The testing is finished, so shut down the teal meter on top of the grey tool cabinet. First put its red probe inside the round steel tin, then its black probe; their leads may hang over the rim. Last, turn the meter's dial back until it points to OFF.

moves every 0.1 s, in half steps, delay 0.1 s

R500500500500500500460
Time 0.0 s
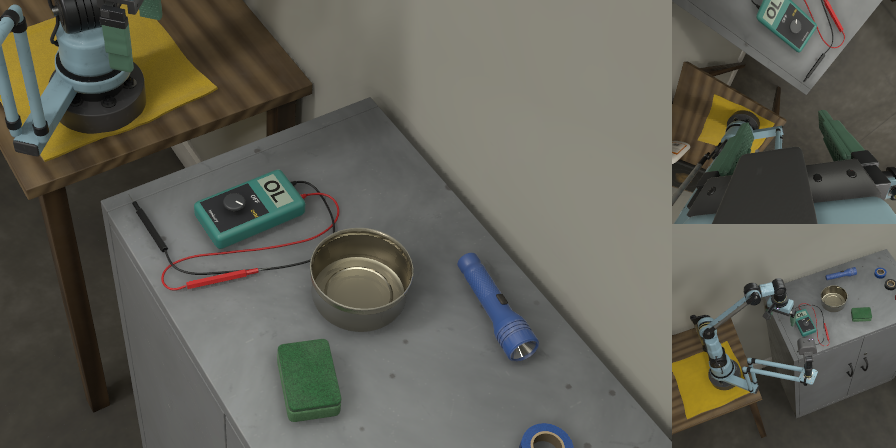C550 R447729516500600500476500403094

R504508489499496498460
R512522473500492497460
R523544449499484496500
R536564426499478493460
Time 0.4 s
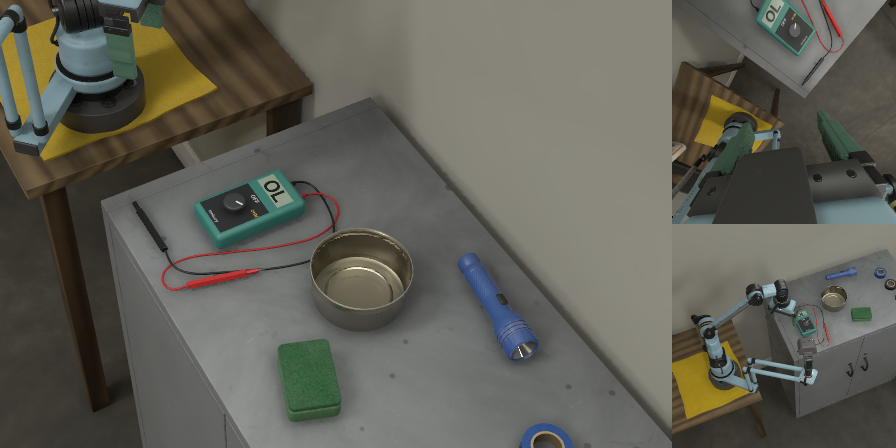C550 R448732512501600500479500402083

R543578410499472488460
R547586402499468488470
R548588399499468488500
R548588399499468488500
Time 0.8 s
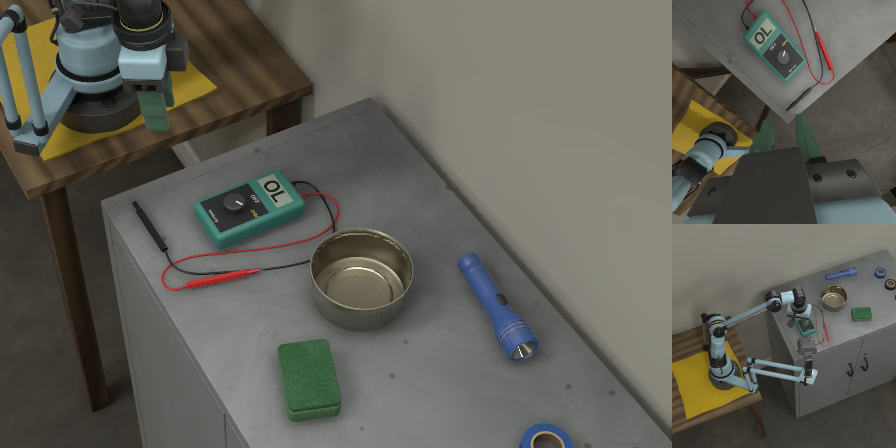C550 R456747496508600500498500400031

R548588399501470489500
R547590402501472489500
R547592412501472489500
R545594424500470490500
